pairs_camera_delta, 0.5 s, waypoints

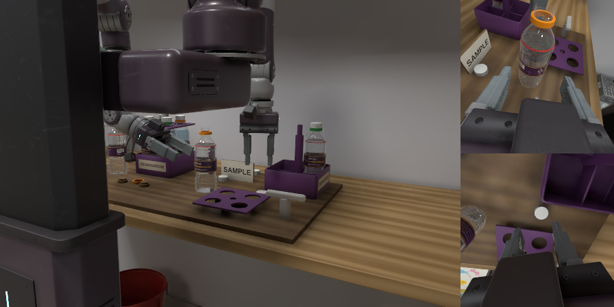R 74 17 949, 0 98 20, 99 3 -15, 46. L -134 -3 1001, 85 47 -23, -35 18 -92, 80. Base. Camera 315, 0 -98 -20

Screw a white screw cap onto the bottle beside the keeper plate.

R: position x=+9 y=+10 z=-1 rotation rx=-0.2 ry=+9.8 rz=+2.2 | L: position x=+0 y=+0 z=+0 | base forward=+0 left=+0 turn_left=+0.0
